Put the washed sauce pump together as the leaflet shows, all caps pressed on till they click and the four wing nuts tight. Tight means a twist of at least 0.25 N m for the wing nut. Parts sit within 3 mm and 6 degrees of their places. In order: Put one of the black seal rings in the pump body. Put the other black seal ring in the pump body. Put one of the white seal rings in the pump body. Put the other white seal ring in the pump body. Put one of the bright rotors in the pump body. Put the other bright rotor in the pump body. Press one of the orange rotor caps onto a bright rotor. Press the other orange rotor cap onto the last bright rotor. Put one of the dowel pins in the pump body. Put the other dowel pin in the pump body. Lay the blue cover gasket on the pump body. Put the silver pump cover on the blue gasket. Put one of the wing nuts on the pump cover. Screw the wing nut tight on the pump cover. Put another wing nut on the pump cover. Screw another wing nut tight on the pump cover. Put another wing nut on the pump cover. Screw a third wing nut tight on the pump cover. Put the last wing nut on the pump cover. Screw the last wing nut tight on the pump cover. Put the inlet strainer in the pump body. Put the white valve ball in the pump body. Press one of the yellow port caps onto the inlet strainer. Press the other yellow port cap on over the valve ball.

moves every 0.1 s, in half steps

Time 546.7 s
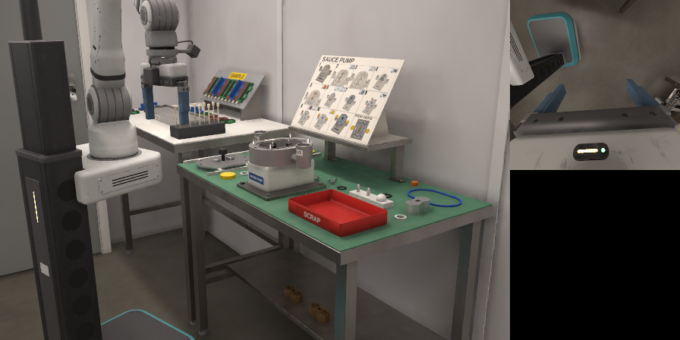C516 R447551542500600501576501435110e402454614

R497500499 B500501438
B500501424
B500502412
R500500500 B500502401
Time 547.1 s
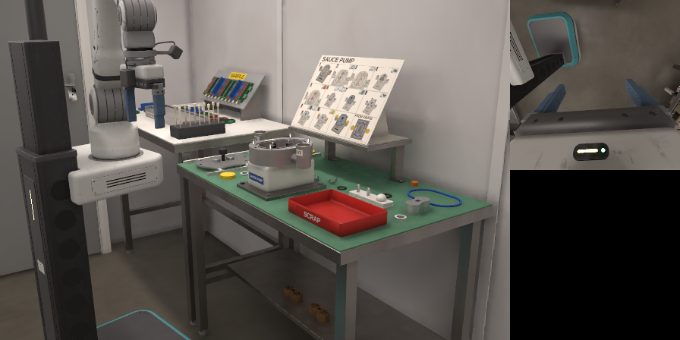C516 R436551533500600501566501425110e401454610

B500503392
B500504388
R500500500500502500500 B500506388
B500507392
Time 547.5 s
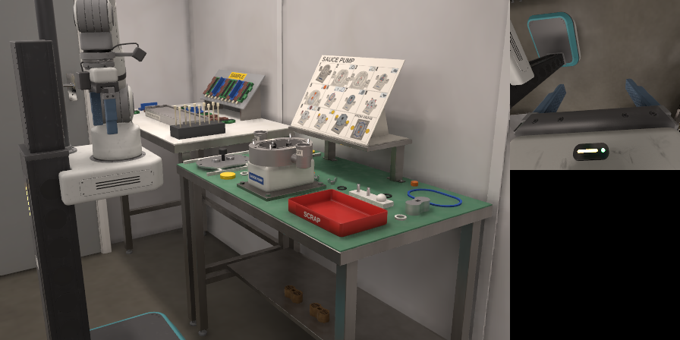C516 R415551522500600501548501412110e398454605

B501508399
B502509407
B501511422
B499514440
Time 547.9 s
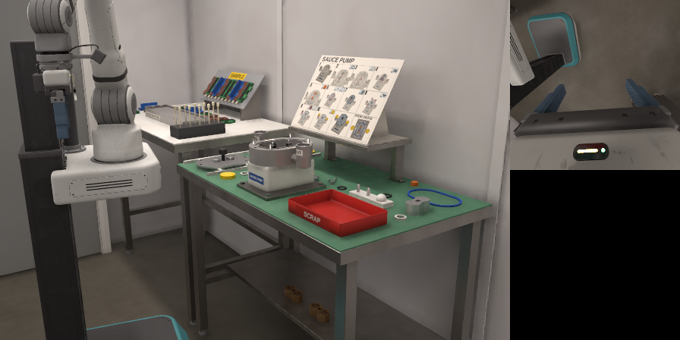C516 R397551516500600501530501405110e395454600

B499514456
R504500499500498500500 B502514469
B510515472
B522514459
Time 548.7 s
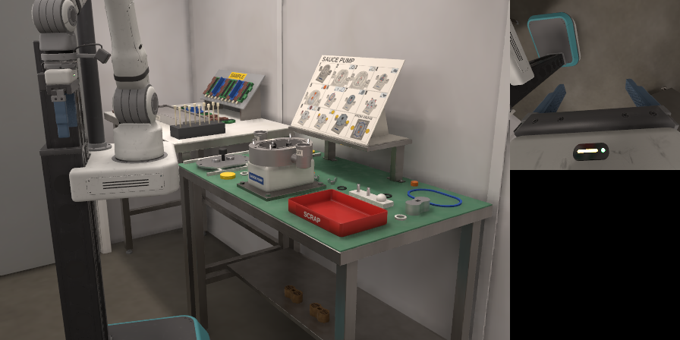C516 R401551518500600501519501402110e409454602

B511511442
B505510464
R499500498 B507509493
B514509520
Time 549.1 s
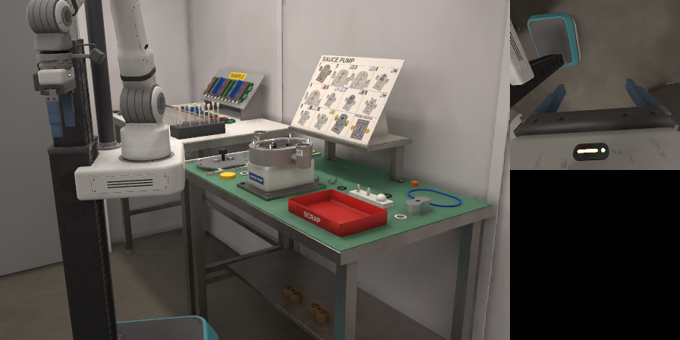C516 R399551519501600501514501401110e413454603

B519509543
R503500503 B523508556
B524508564
R503500501 B523507567
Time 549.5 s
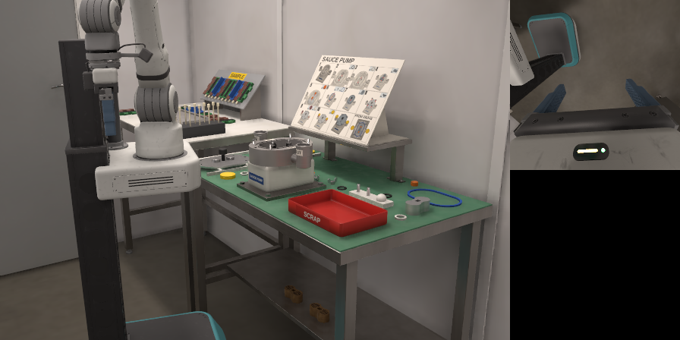C516 R426551524501600501528501404110e426454608

B518504559
B513505549
B508506529
hold
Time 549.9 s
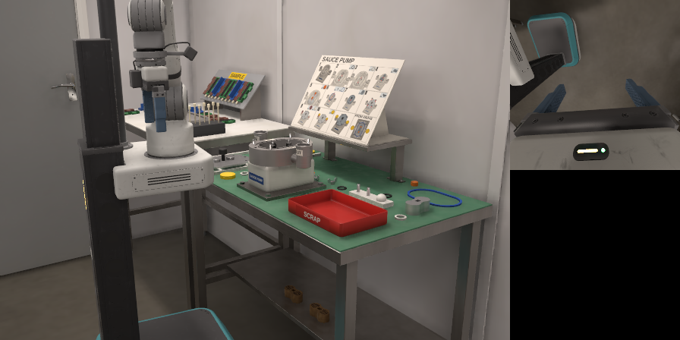C516 R445551529500600501540501408110e435454612

hold
R495500498
R501498502
hold
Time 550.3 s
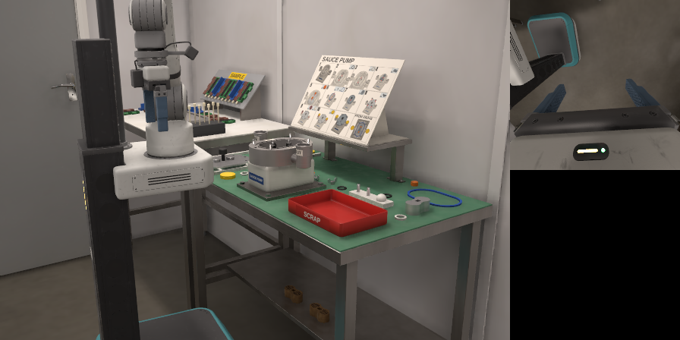C516 R445551528500600501540501408110e435454612

hold
hold
hold
hold
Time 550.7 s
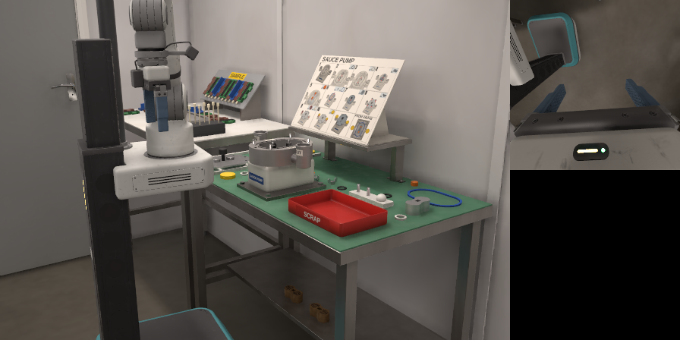C516 R445551528500600501540501408110e435454612

hold
B500500500
R500508500e500508500
R500522500e500522500
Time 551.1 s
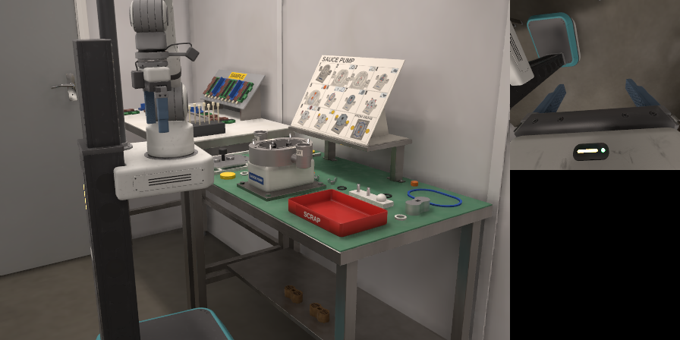C516 R445552528500600501540501408110e435455612

R500538500e500536500
R500550500e501544497
R500552500e501546496
R500548500e499544498
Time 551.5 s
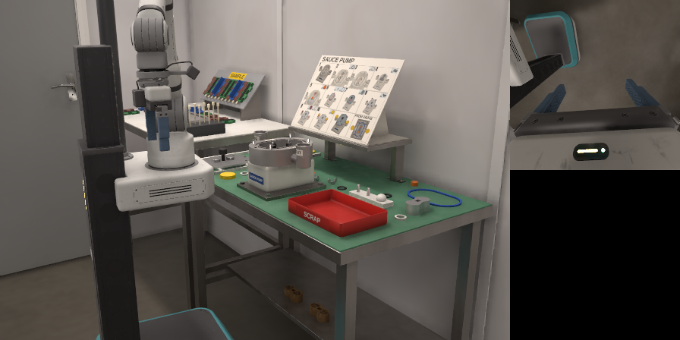C516 R445563528500600501540501408110e435463611

R500542500e500542500
R501542502e500542500
R500542500e500542500
R500540500e500542500
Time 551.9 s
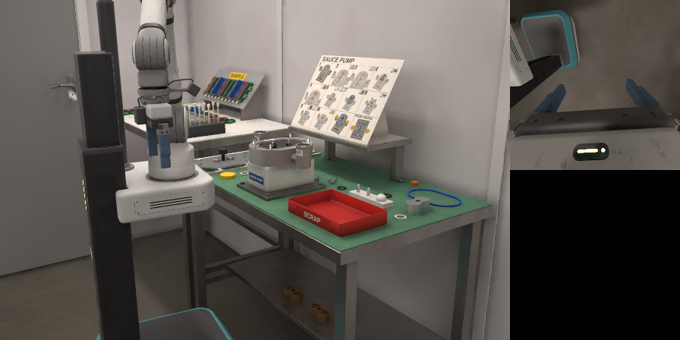C516 R445572528500600501540501408110e435472611

R500538500e500542500
R500532500e499542504
R500520500e500532506
hold
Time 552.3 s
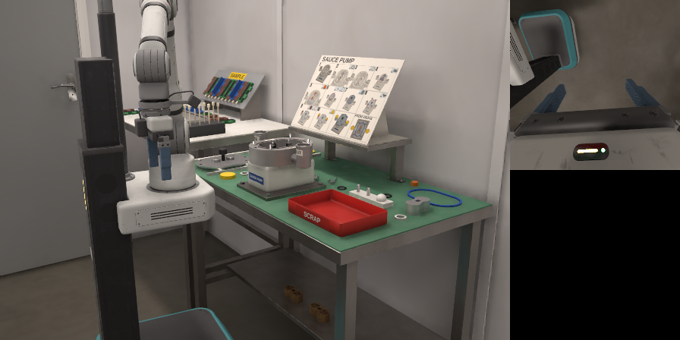C516 R445577528500600501540501408110e435480612

hold
hold
hold
R503500503500500500460
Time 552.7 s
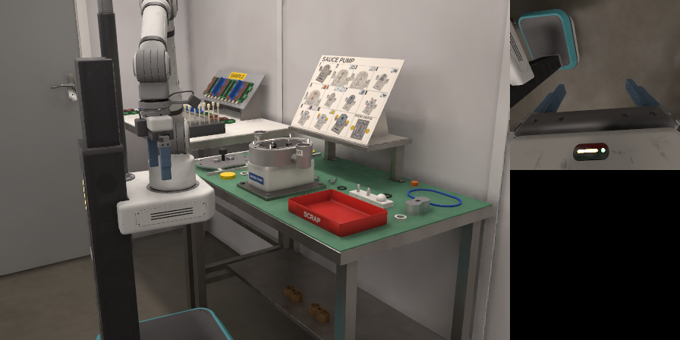C516 R445577528500600501540501408110e435480612

R519500512500500500460
R539502524500500500460
R564510543500500500460
R585520559500500500460
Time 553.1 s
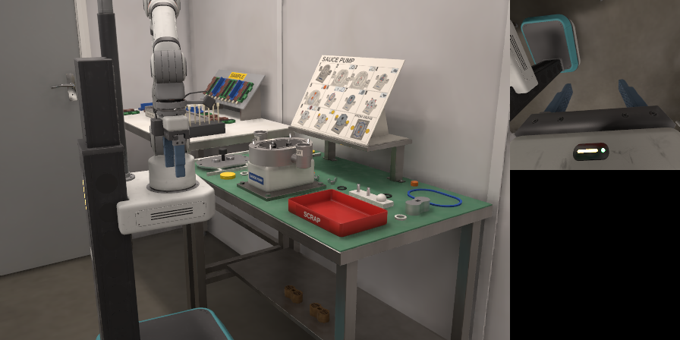C516 R455579535500600501540501408080e437480616

R599524569500500500463
R604526571
R605524573501500497500
R605524575
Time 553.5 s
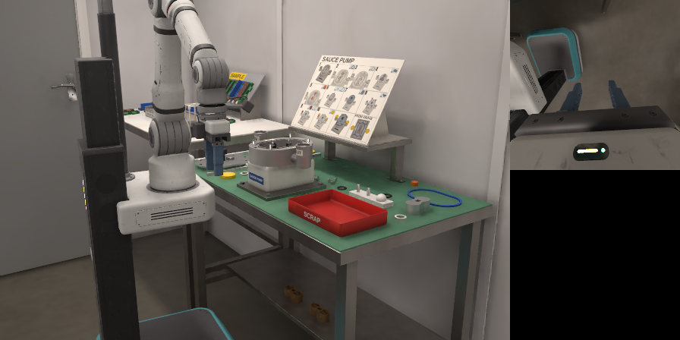C516 R476584550500600501540501408047e440479621

R606522577
R608520576501496497500
R608520576501486497500
R607520574501476497500
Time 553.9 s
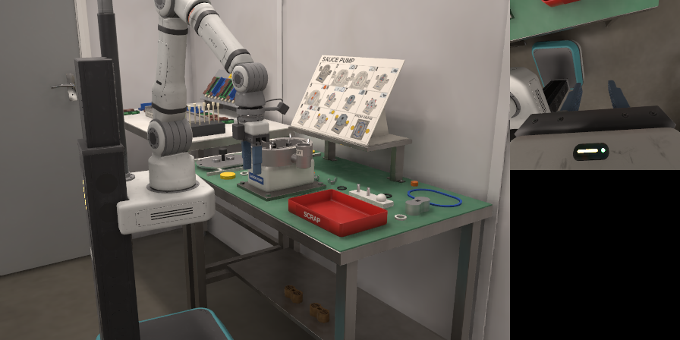C516 R499588566500600501546500411047e444479623

R607522574502468499500
R609522572502464499500
R610522571499460498500
R610522571499456498500
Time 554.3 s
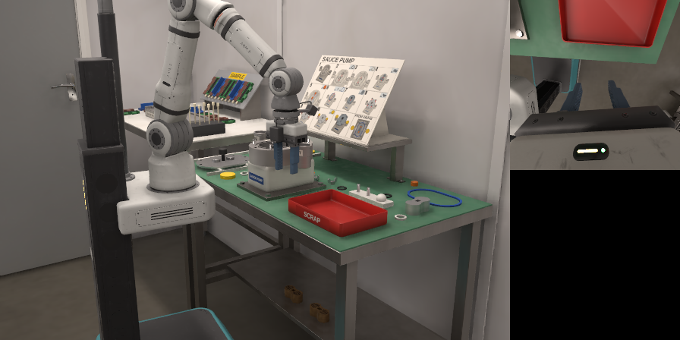C516 R521593581500600500568500427047e455481622

R610520571501452497500
R612520568501452497500
R610518571501454497500
R610516571500454500500
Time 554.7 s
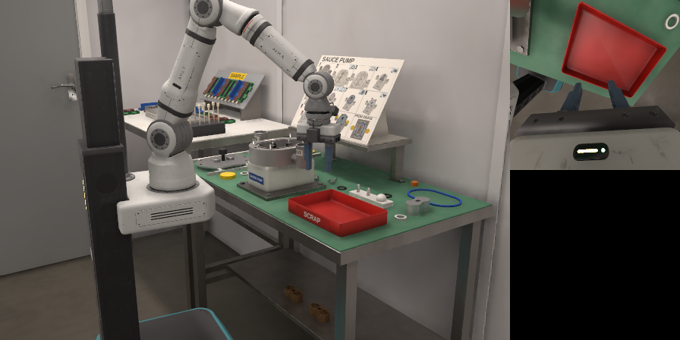C516 R544597596500600500588500453047e469485622

R610516571500456500500
R610516571501460497500
R605516568501466497500
R599516562499472498500
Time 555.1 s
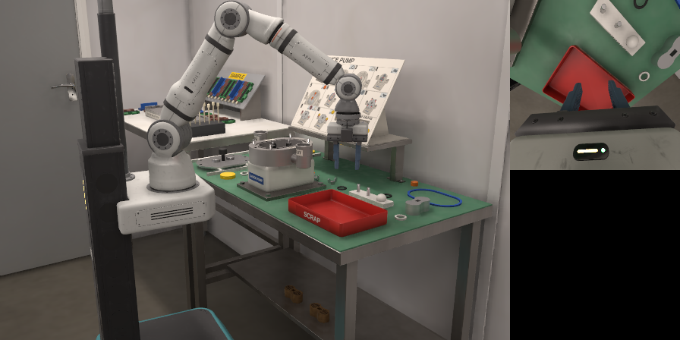C516 R566600610500600500598500479047e485493625

R579516548500480500500
R552514532502490499500
R525506517501496497500
R510502505
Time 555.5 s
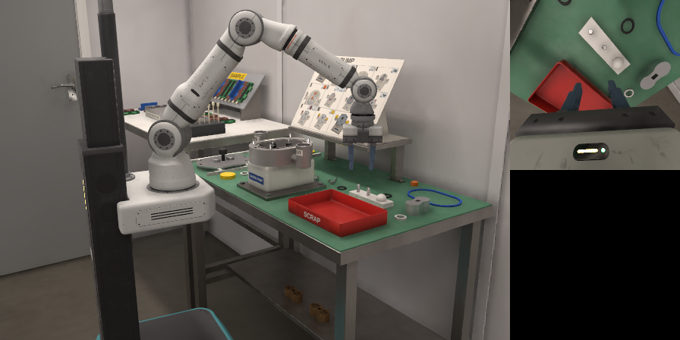C516 R576602616500600500599500486047e494499628

R502500499
hold
hold
hold
R511502507
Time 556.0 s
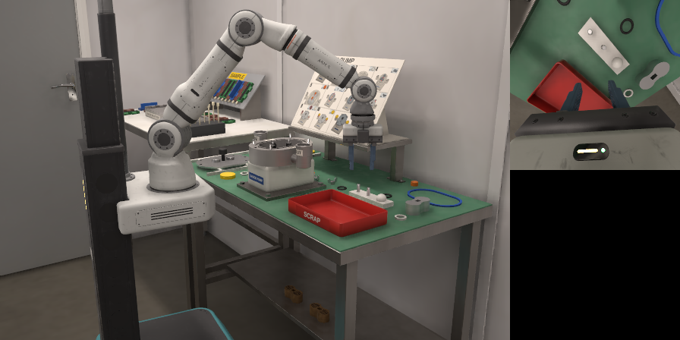C516 R576603616501600500599500486047e494499628

R526510518
R544526533501498502500
R557540546500496500500
R567552557500490500500
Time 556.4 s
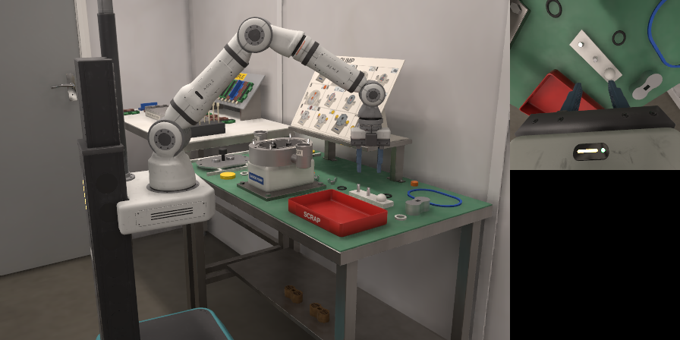C516 R584607622500600500599500487047e502505630

R570556564500482500500
R566560559500480500500
R556560550500482500500
R539552533500488500500
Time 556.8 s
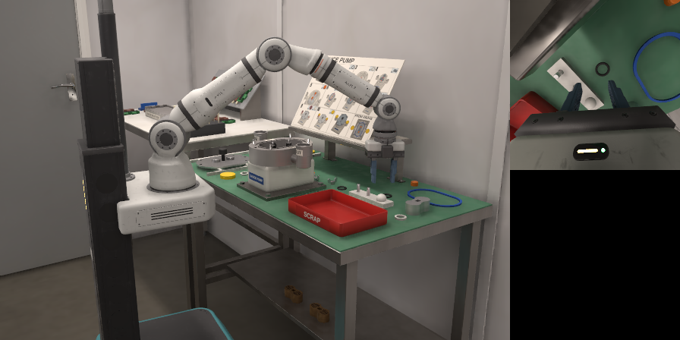C516 R597620634499600500600501500047e514520635

R523540517500494500500
R511520507
R503504503501498497500
hold
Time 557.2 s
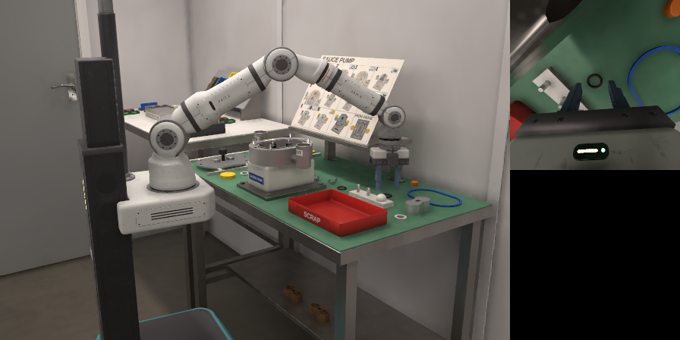C516 R601625637499600500600501503047e518525637

hold
R500514500
R500528500
R498530501
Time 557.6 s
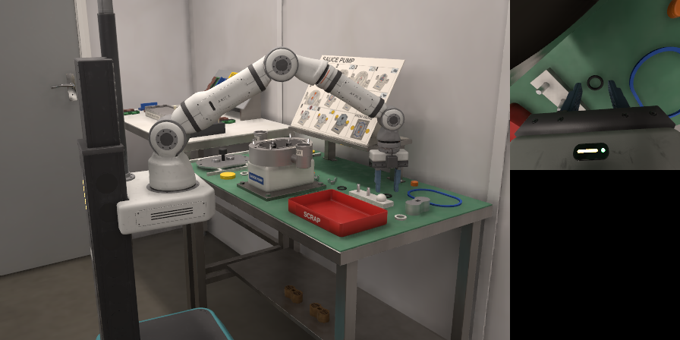C516 R601628637499600500600501503047e518526637

R500522500500500500478
R500510500
hold
hold
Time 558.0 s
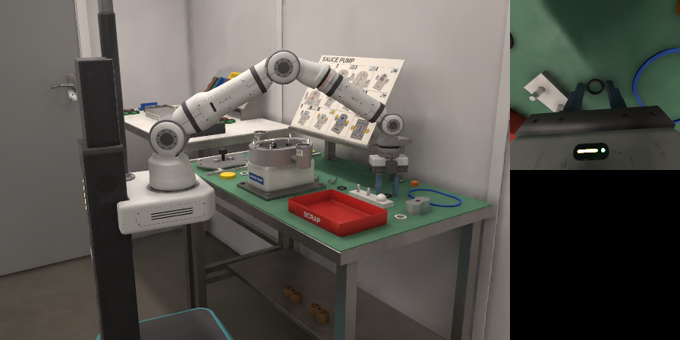C516 R601631637499600500600501503036e519527637

hold
R500500500500500500494
hold
hold
R500496500
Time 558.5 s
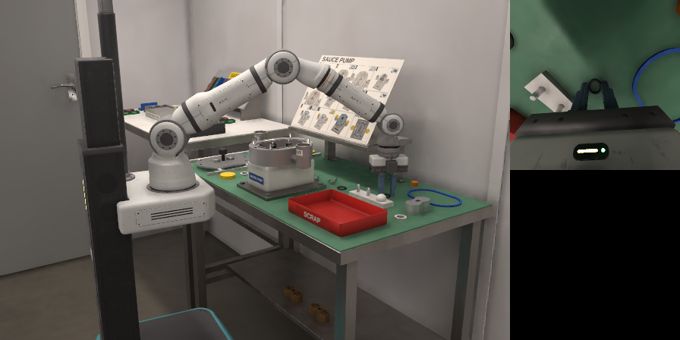C516 R601631637499600500600501503024e519527637

R497480499
R492460496
R472436482
R451422471500504500500
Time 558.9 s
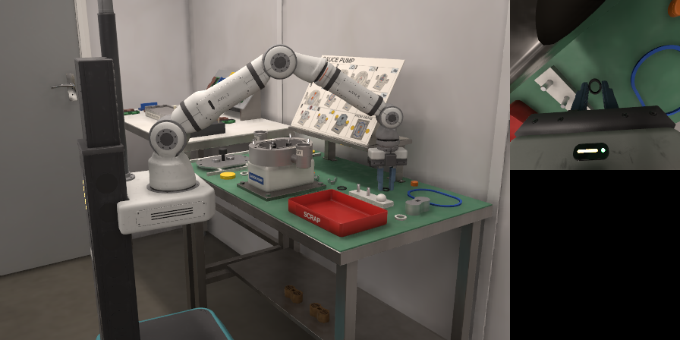C516 R598624636499600500600501504024e516522636

R427418475500514500500
R411428489501524502500
R403440520501534502500
R401450544501542502500
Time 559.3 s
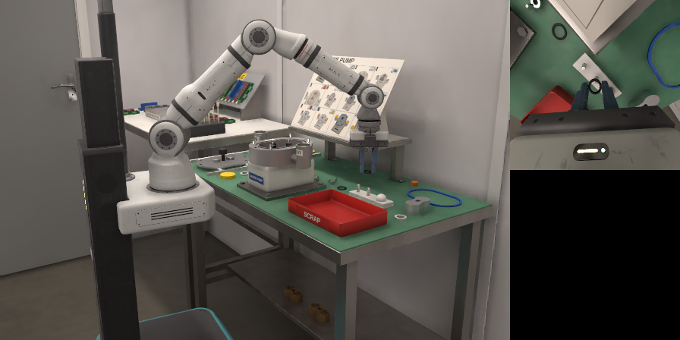C516 R581608634500600501599500487024e500504635

R398454558499548503500
R398452558499550503500
R396446548500552500500
R396440537500554500500
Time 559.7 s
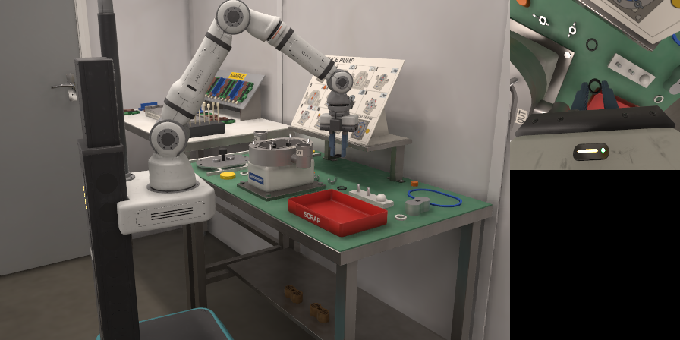C516 R560598645500600500589500454024e481490640

R395440533501554502500
R395446540501552502500
R399460557501546502500
R407478574501540502500
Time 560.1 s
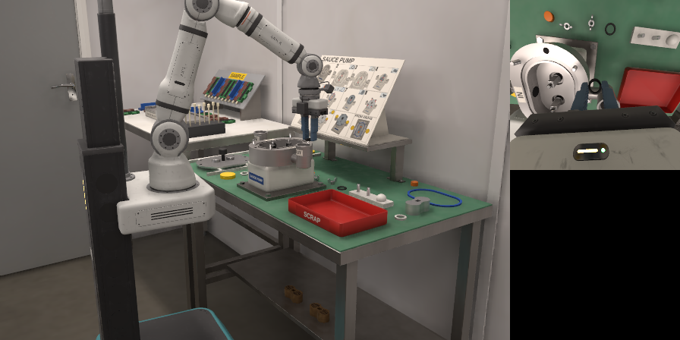C516 R538587653500600500566500425024e459481641

R425496580501530502500
R441508572501520502500
R464518547
R483522523
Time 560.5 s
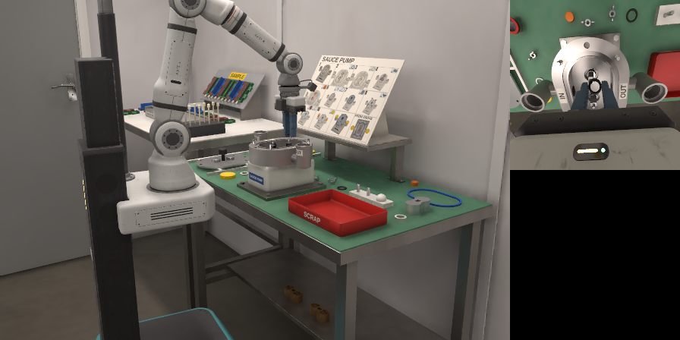C516 R525588667500600499553499415024e451479643

R496514508
R499506503
hold
hold
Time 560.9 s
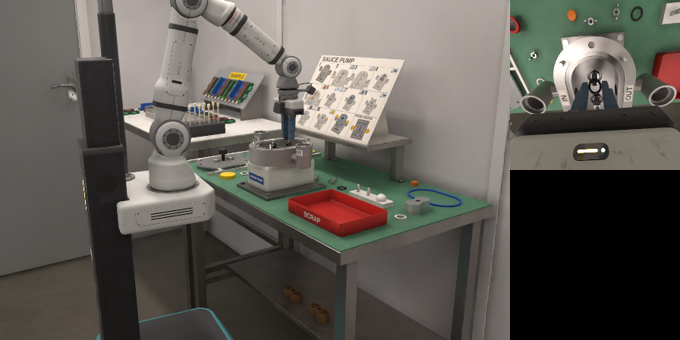C516 R525590668499600500553500415024e451479643

R503512501
R503524501
R501534502501500502500
R500536500
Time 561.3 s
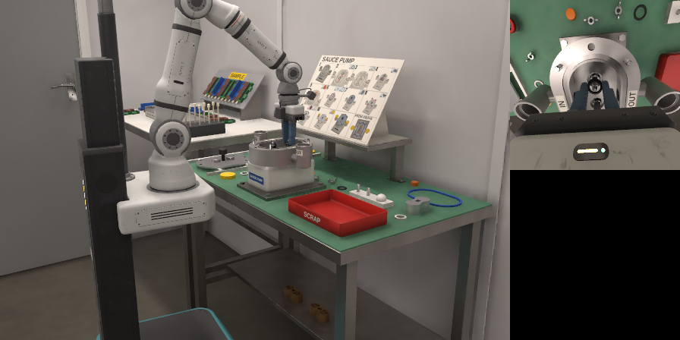C516 R525595668499600500553501415026e454480644

R500534500
R500528500
R498520501
R500512500
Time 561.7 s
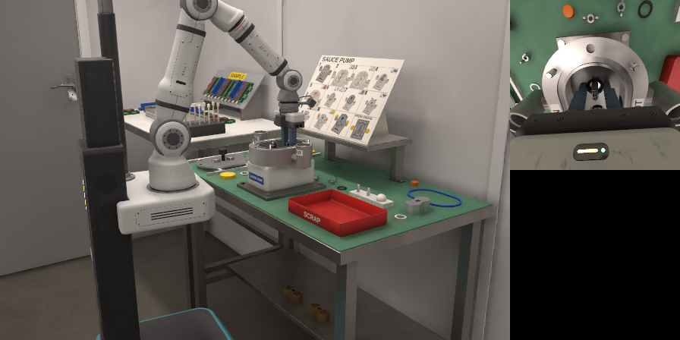C516 R525600668498600500553501415030e458481645

hold
R500502500500500500510
R500500500500500500508
hold
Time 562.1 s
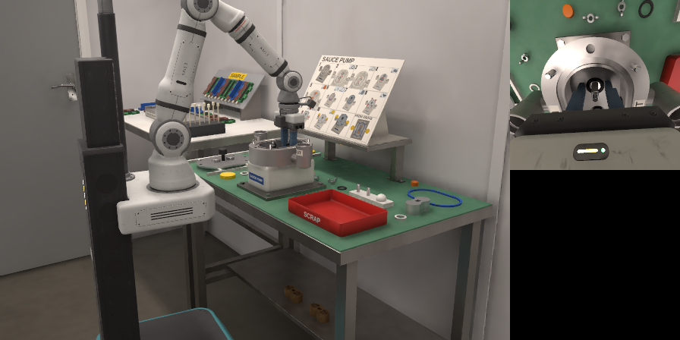C516 R525601668498600500553501415038e459481646

hold
hold
hold
R500480500
R500456500500500500508
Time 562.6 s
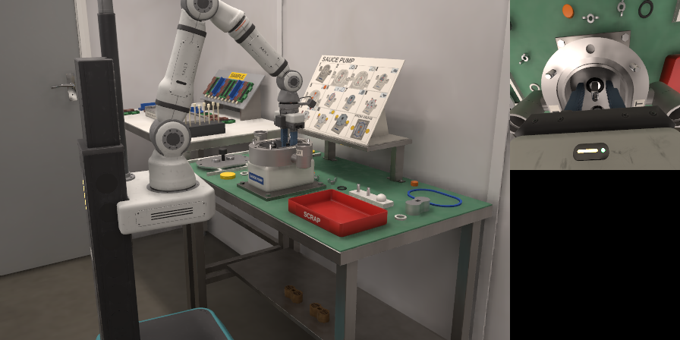C516 R525600668498600500553501415038e458481645

R505434496
R516424492
R550434484501496497500
R583456477504490494500
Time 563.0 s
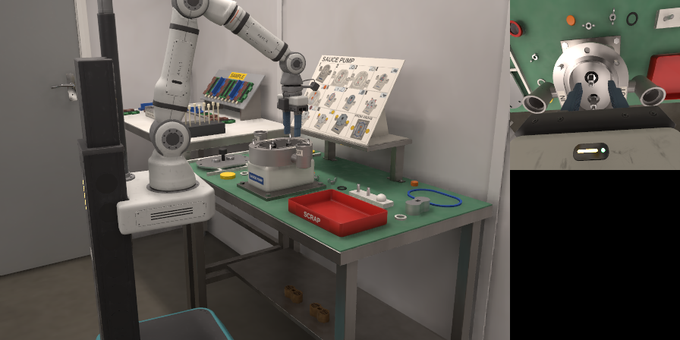C516 R530585667500600500554501416046e453480643

R610490475509480488500
R620520478513470483500
R610552480518462479500
R597578480520458478500
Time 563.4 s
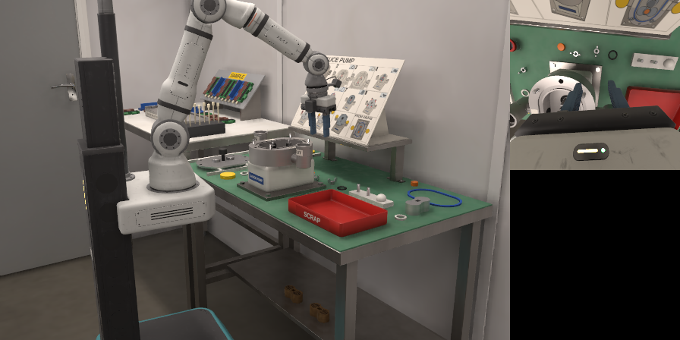C516 R553588662509599511570502429046e468484643

R580598480520458480500
R563610481519462482500
R543616484517472488500
R526612491510482492500
